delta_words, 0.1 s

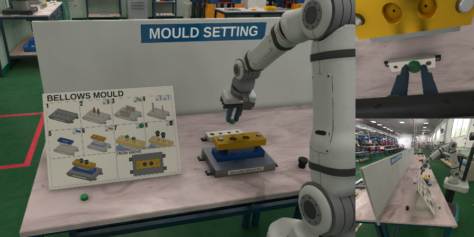R 209 485 1032, -7 94 35, -98 0 -19, 21. Base. Camera 622, 1 43 90, 100 -2 0

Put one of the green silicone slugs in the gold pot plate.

R left 5 up 11 near 52 tipnear 1 ccw 4 close 2 B500500500
